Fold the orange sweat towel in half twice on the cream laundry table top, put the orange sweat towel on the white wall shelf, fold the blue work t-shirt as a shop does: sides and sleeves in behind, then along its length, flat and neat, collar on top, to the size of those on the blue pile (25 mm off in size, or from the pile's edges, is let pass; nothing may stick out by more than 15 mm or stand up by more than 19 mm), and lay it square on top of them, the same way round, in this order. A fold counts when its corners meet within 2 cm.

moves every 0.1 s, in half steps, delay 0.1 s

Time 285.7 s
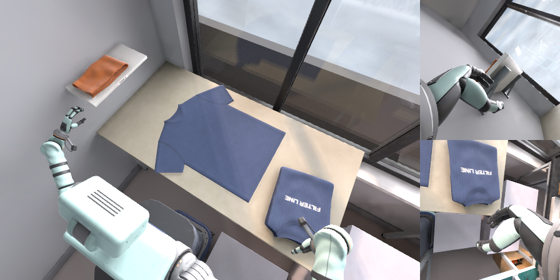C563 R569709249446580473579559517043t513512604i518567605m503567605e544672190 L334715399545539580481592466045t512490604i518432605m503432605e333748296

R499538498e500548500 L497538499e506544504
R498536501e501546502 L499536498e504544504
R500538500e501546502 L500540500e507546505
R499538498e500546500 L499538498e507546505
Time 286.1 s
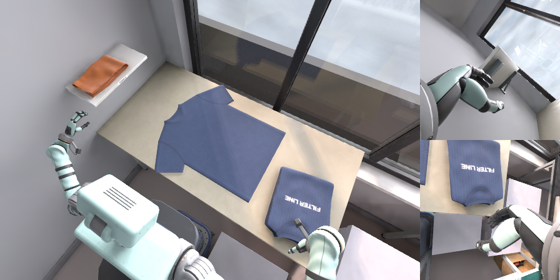C563 R569717249446580473579559517043t513512604i518567605m503567605e544680190 L333723399545539580481592466045t512490604i518432605m503432605e333755297

R497534499e497542499 L499532498e505544506
R498526496500500500500e498538501 L499524498e501540506
R498512496 L497514499e501528506
R498502496502500499500 L496502497
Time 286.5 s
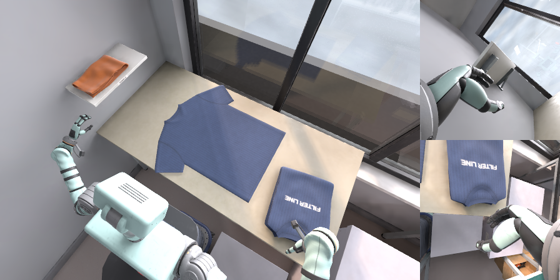C563 R569724249446580473579559518043t513512604i518567605m503567605e544689190 L333730399545539580481592466045t512490604i518432605m503432605e334765298

R498498496e496492497
hold
hold
hold
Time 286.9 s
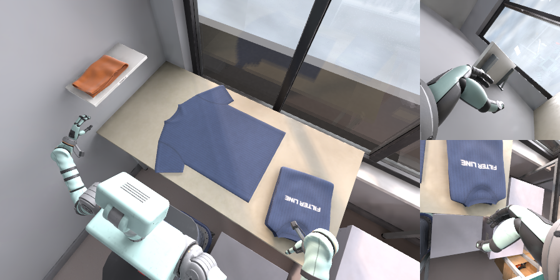C563 R569724249446580474579559518043t513512604i518567605m503567605e544690190 L333730399545539580481592466045t512490604i518432605m503432605e334766298

R493510517503494496500t500504500i500497500m500497500 L513510491498504501500t500499500m500501500
R487520531506486495500t500505500i500495500m500495500 L526518480497508504500
R484522535508484494500t500501500i500498500m500498500 L533522477497510504500
R484524535508484494500t501510499i500494499m500497499 L535524476496512502500
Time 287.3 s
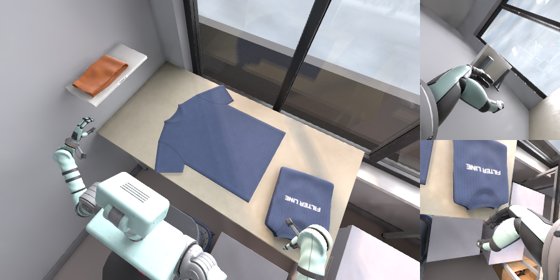C563 R567728255451583472579555527036t513515604i518563605m503563605e545691191 L338734396548541578478591466044t512489604i518432605m503433605e336767295

R483526538510484493500t500501500i500498500m500499500 L536524473496514504500
R481526538510484493500t500506500i500496500m500497500 L536526473496514504500
R481526538510482493500t501515497i500490498m500493499 L538528472496514504500
R480528541512480492500t500498500i500501500m500500501 L539528471496514504500
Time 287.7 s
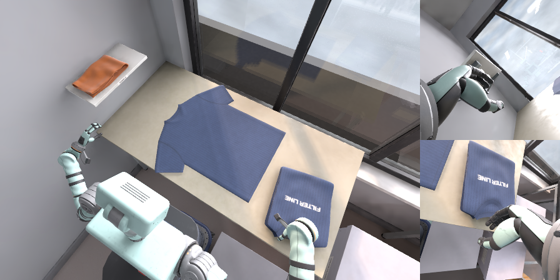C563 R564734262458587472578550538027t513520604i518559605m503561605e546692193 L346739391553544572473590465044t512489604i518432605m503433605e338769291

R480528541512480492500m500502501 L541528471496514504500
R480530541512480492500 L543530470496516504500
R478530542513480491500 L543530470494516505500
R478530540513480491500 L544530467494516505500
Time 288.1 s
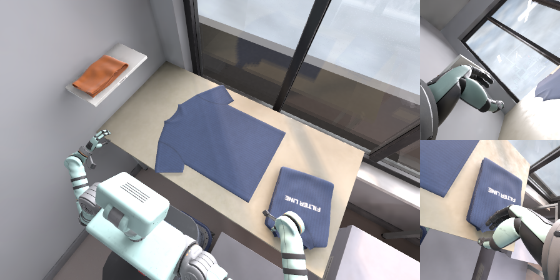C563 R560741272469591473573541554031t513518604i518561605m503561606e548691196 L356746384559549564466587465044t512489604i518432605m503433605e341770286

R478530540513480491500 L544532467494516505500
R478530540513478491500 L545532469494516505500
R479530539513478491500 L545532469495516503500
R479530539513480491500 L547532468496516504500
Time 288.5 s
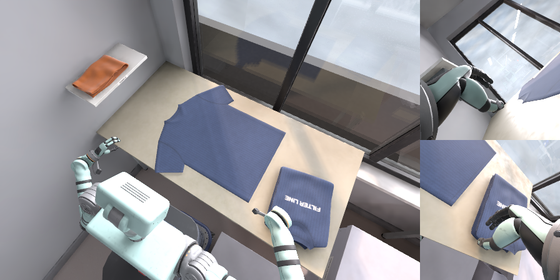C563 R556748281479595477565531569032t513517604i518561605m503561606e550689201 L366754377564554555458584466044t512489604i518432605m503433605e343770280

R478530538513478489500 L547532468494516505500
R478530536512478492500 L547532468494516505500
R478530536513478494500 L546532466496516504500
R479528535512478496500 L544532467496514506500e496490478
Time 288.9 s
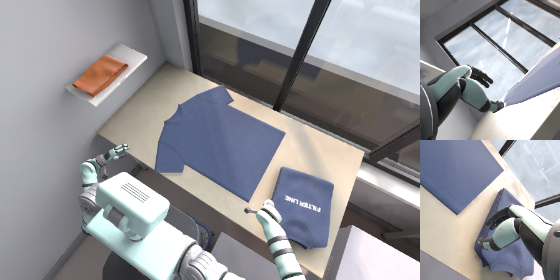C563 R551757291490598483553519583032t513517604i518561605m503561606e552682210 L379763369568559544451581468044t512489604i518432605m503433605e347771275

R480528532512476496500 L545532469496512506500e484484477
R480528532512476496500 L545530469496512506500e483484479
R479526530512478496500 L542528468496512506500e494490483
R481526529512478496500 L541530471496512506500e494490487
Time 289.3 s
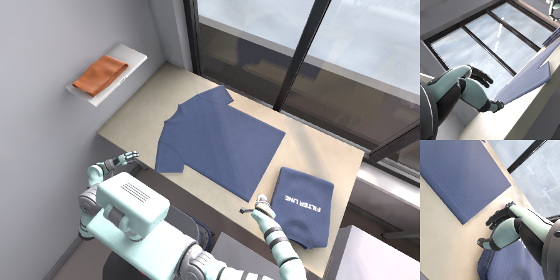C563 R547763298495599489539513591032t513517604i518561605m503561606e553678218 L388770362568563538445578471044t512489604i518432605m503433605e345769271

R483526529511478499500 L541530471496512506500e488488490
R482524527510480497500 L541528471496512506500e496494491
R481522525510480497500e503500541 L539526471497510504500e507500492
R483522524510480497500e502500539 L538526472497510504500
